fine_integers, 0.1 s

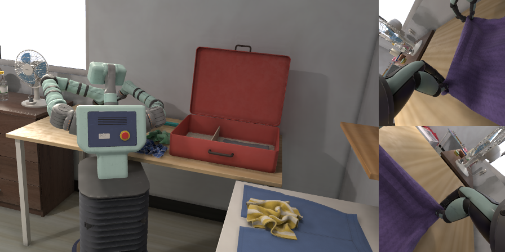R 718 -71 74, 0 0 -100, 52 86 0, 0, tips 12 36 102, 14 50 104, 4 48 104. L 533 53 76, 0 0 -100, -92 -40 0, 0, tips 13 -37 102, 14 -49 105, 4 -47 104. Base. Camera -1589 150 748, 90 -30 -31, -29 -95 8
71835,-7118,7398,-8399,-30253,13,30,1240,3605,10214,1392,4959,10427,373,4831,10417,53271,5333,7606,-26243,17202,-37,0,1288,-3720,10182,1390,-4949,10457,371,-4678,10366,0,0,0

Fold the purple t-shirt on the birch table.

71456,-7882,9633,-8549,-30285,-263,0,1600,5732,9101,1633,3187,9654,358,4181,10046,52747,4521,9756,-26144,17138,14,0,1578,-5693,9123,1675,-3084,9644,407,-4059,10063,0,-5,1
